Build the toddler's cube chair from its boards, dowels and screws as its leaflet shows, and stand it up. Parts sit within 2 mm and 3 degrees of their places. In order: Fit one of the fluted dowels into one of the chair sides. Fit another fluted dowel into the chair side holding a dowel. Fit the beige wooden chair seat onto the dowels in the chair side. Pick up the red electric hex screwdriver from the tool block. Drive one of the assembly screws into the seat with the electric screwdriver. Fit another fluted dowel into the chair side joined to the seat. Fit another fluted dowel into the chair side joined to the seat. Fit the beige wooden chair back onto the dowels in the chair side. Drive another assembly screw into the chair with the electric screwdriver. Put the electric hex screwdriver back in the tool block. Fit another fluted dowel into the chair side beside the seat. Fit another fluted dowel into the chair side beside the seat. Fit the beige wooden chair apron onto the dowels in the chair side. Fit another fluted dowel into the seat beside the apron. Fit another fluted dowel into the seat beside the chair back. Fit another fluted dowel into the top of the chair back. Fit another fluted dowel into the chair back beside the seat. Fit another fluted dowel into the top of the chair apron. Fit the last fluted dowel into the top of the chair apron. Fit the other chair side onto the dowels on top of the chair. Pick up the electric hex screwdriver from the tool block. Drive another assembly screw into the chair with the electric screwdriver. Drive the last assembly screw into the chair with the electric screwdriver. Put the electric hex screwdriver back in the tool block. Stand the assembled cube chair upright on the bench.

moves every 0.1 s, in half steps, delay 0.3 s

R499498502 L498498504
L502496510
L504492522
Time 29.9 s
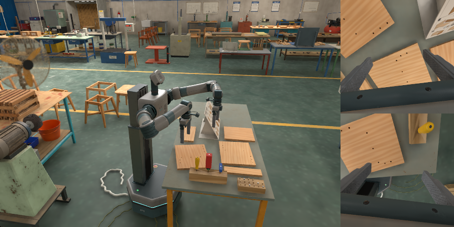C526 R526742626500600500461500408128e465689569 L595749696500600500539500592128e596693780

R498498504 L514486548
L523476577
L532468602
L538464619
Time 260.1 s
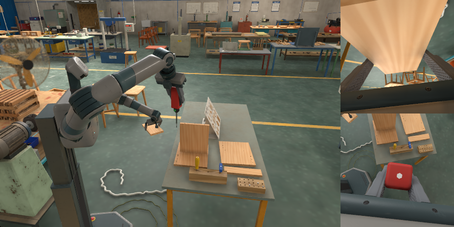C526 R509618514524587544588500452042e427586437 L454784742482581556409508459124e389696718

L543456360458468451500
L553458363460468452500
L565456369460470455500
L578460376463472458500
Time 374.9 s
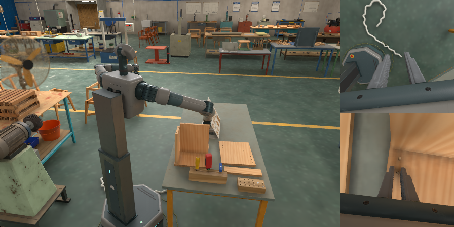C526 R575805685494594466401500517016e564688643 L413726823500600500563500578036e330656798

R499382497
R499374497
R499372497
R499370497
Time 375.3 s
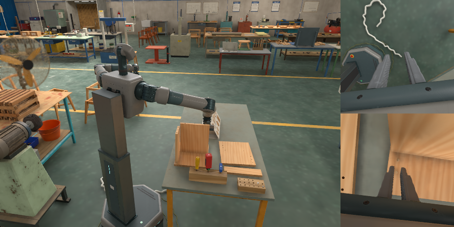C526 R575793685494594466401500517016e567680639 L412726823500600500563500578036e330655798

R498372499
R498372499e509438482
R498372499e507434481
R497370496
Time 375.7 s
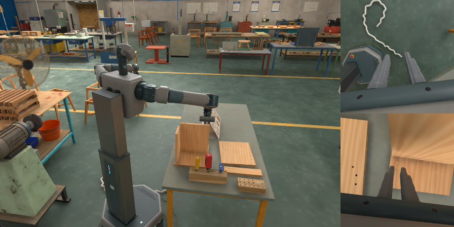C526 R575771685495594467401500517016e570668632 L412726823500600500563500578036e330655798

R497372496
R499380497
R499392497
R499418497
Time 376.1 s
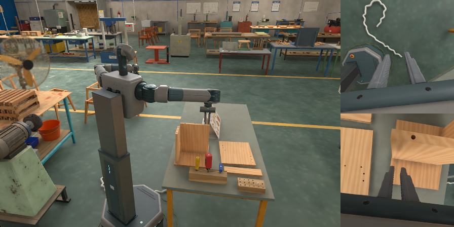C526 R575750685495594467401500517016e572657627 L412726823500600500563500578036e330656798

R498442499
R499470497
hold
R499496497
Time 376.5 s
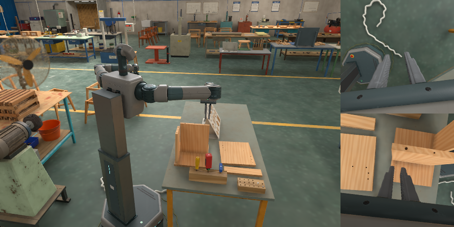C526 R575731685494594467401500517016e572649624 L412726823500600500563500578036e330656798

hold
hold
B498498496
B491493482
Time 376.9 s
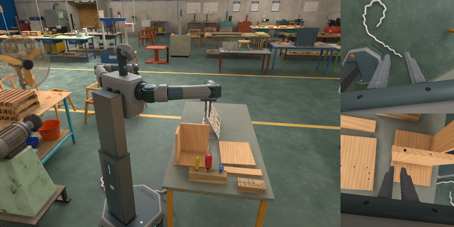C526 R575727685494594466401500517016e572648624 L412726823500600500563500578036e330656798

B481487464
B473482449
B469479440
B468478438
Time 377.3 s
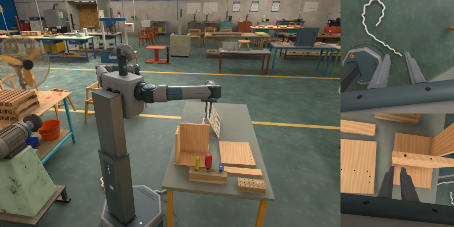C526 R576727678493594465402500520016e572648619 L418727821501600499566500576036e333656798

B471481445
B479486459
B489493477
hold
